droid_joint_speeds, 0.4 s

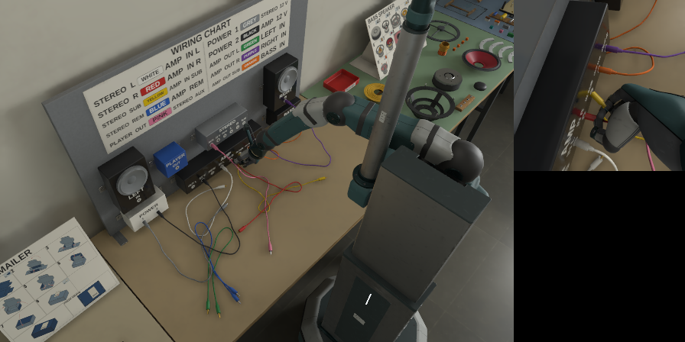R joints -103 80 63 10 126, -116 690 48, -62 55 -56, 66 -1 -75, 0, tips 17 40 107, 20 51 103, 7 45 63. Torso joints 803. Base. Camera -821 -156 1326, 45 46 -77, 71 -70 0

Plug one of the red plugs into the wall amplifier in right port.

[-0.01, 0.06, -0.10, 0.04, 0.01, 1.00, 0.000, 0.000, 0.000, 0.000, 0.000, 0.000, 0.000, 0.000, 0.000, 0.000, 0.000, 0.000, 0.002]
